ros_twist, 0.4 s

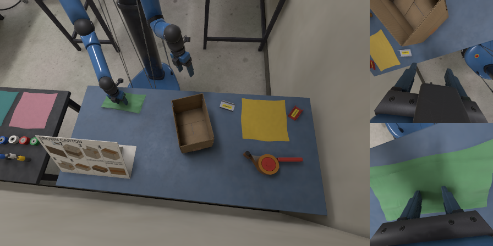R 479 17 17, 1 0 -100, 3 100 0, 48. L 357 441 259, 13 24 -96, -47 -84 -27, 70. Base. Camera 932 583 1067, -33 -11 -94, -17 98 -6

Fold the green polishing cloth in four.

right_twist: {linear: {x: -0.002, y: 0.001, z: -0.003}, angular: {x: 0.00, y: 0.00, z: 0.00}}
right_gripper: {position: 0.023}
left_twist: {linear: {x: 0.000, y: 0.000, z: 0.000}, angular: {x: 0.00, y: 0.00, z: 0.00}}
left_gripper: {position: 0.070}
cmd_vel: {linear: {x: 0.000, y: 0.000}, angular: {z: 0.000}}
